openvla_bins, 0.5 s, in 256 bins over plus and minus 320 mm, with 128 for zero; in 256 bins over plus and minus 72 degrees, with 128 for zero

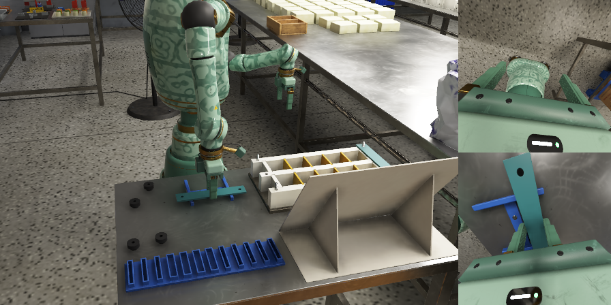R -52 114 1308, -1 88 48, 24 47 -85, 35. L 241 -223 1924, -1 88 47, 24 46 -85, 110. Base. Camera 1545, 1 -88 -47

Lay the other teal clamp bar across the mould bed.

128 119 124 128 128 128 59 128 128 128 128 128 128 255 128 128 128
